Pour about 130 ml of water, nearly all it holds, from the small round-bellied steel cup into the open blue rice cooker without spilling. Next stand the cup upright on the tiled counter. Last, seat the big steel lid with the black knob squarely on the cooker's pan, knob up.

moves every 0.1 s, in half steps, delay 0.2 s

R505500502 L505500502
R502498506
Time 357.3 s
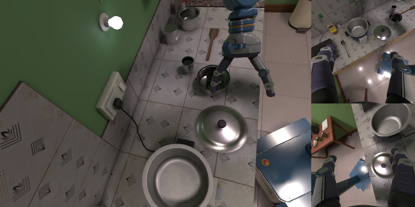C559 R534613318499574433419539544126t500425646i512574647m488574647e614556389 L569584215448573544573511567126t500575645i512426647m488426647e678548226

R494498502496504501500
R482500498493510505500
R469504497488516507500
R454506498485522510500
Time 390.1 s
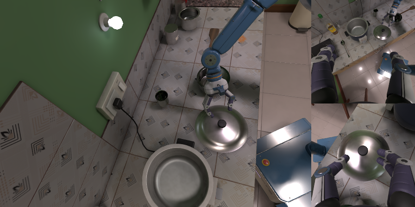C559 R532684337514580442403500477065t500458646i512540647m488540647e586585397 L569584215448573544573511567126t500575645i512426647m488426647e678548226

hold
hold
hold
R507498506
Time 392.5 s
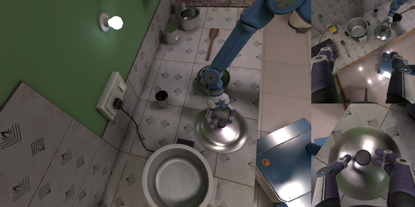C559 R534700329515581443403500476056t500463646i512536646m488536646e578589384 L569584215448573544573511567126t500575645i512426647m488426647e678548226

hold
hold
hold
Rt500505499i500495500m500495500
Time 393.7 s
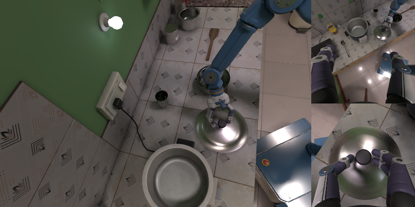C559 R534699330514581443403500476039t500471645i512527646m488527646e578589384 L569584215448573544573511567126t500575645i512426647m488426647e678548226

Rt500504500i500496500m500495500
Rt500499500i500500501m500499500
Rt500510497i500493498m500493498
Rt500520493i500485495m500486495
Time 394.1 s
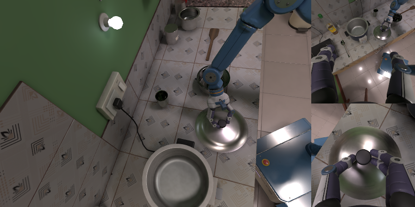C559 R534699330514581443403500476031t500475645i512523647m488523647e578589384 L569584215448573544573511567126t500575645i512426647m488426647e678548226

Rt500527488i500479492m500480492
R505494507
R505484507t500526489i500478492m500479493
R505470507
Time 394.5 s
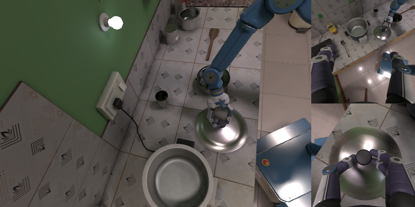C559 R534700330515581443403501476027t500478645i512522646m488521646e578589384 L569584215448573544573511567126t500575645i512426647m488426647e678548226

R505448507i500477492m500481493
R505428507500504500500
R504408505502506499500
R503398503502508499500
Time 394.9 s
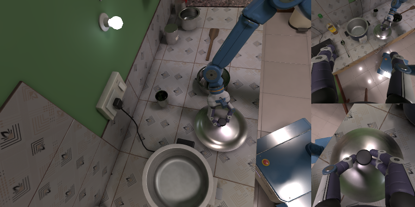C559 R534694330514581443403500476026t500478644i512522646m488519646e580586387 L569584215448573544573511567126t500575645i512426647m488426647e678548226

R500392500500510500500
R497390497500514500500
R495394493501518497500
R493396488501522497500
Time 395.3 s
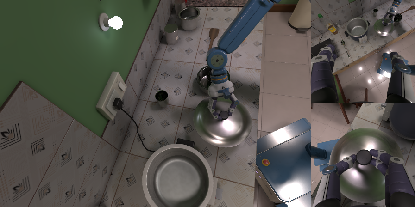C559 R533673329511581442402500482026t500478644i512522646m488519646e590576393 L569584215448573544573511567126t500575645i512426647m488426647e678548226

R485410478500524500500
R475422467500526500500
R459442449500526500500
R447460433498526501500
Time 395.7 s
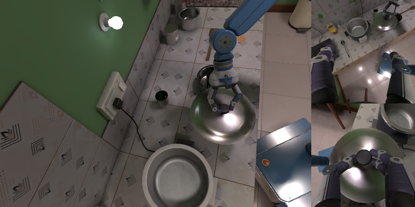C559 R531654325503581442400500495026t500478644i512522646m488519646e599567391 L569584215448573544573511567126t500575645i512426647m488426647e678548226

R440476422498524501500
R438488421498522501500
R438496421498520501500
R437502419499520503500
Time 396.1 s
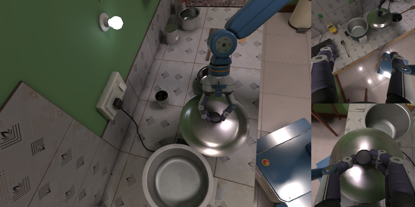C559 R520642313492581442401501514026t500478644i512522646m488519646e597560372 L569584215448573544573511567126t500575645i512426647m488426647e678548226

R437506419499520503500
R437510419498518501500
R440514420498516501500
R441520424499516503500
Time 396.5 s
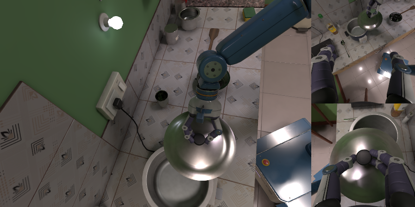C559 R503642292483582445405500530026t500478644i512522646m488519646e590565350 L569584215448573544573511567126t500575645i512426647m488426647e678548226

R454528436498514501500
R473538451499510498500
R489536470501506497500
R498528484499504498500
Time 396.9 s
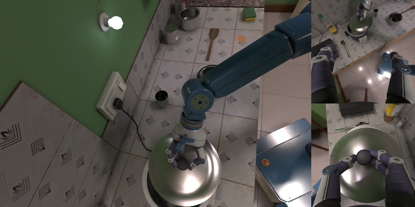C559 R489646275477582447409501541026t500478644i512522646m488519646e582579335 L569584214448573544573511567126t500575645i512426647m488426647e678548226

R508522499
R518522508
R521522511
R523522509
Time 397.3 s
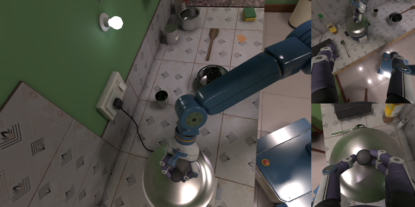C559 R485651269476582448410502544026t500478644i512522646m488519646e578589331 L569584214448573544573511567126t500575645i512426647m488426647e678548226

hold
hold
hold
hold
